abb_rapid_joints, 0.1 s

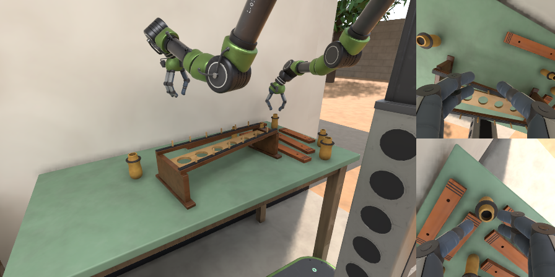R joints 13 30 54 37 -65 111, 672 -300 131, 0 0 -100, -71 -71 0, 35, tips 0 -27 146, 12 25 147, -12 25 147. L joints 20 23 95 43 -110 110, 579 327 312, 0 0 -100, 37 -93 0, 32, tips 0 25 146, 12 -24 147, -12 -24 147. Torso joints 797. Base. Camera -305 623 475, 84 -40 -38, -45 -89 -4
T_ROB_R: MoveAbsJ [13.5,29.6,54.0,37.3,-65.0,110.9], vmax, fine, tool0;
T_ROB_R: g_MoveTo 34.6;
T_ROB_R: Set_thumb [0.0,-26.5,145.7];
T_ROB_R: Set_index [11.5,25.2,146.7];
T_ROB_R: Set_middle [-11.5,25.2,146.7];
T_ROB_L: MoveAbsJ [20.1,22.9,95.4,43.3,-110.4,110.1], vmax, fine, tool0;
T_ROB_L: g_MoveTo 32.0;
T_ROB_L: Set_thumb [0.0,24.9,145.6];
T_ROB_L: Set_index [11.5,-24.2,146.8];
T_ROB_L: Set_middle [-11.5,-24.2,146.8];
Set_torso [796.8];
Set_base [0.0,0.0,0.0];

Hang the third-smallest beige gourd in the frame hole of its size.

T_ROB_R: MoveAbsJ [13.5,31.4,46.5,39.1,-60.5,106.9], vmax, fine, tool0;
T_ROB_R: Set_thumb [0.0,-26.3,145.1];
T_ROB_R: Set_index [11.5,25.2,146.3];
T_ROB_R: Set_middle [-11.5,25.2,146.3];
T_ROB_L: g_MoveTo 31.9;
T_ROB_L: Set_thumb [0.0,25.6,145.1];
T_ROB_L: Set_index [11.5,-23.8,146.2];
T_ROB_L: Set_middle [-11.5,-23.8,146.2];
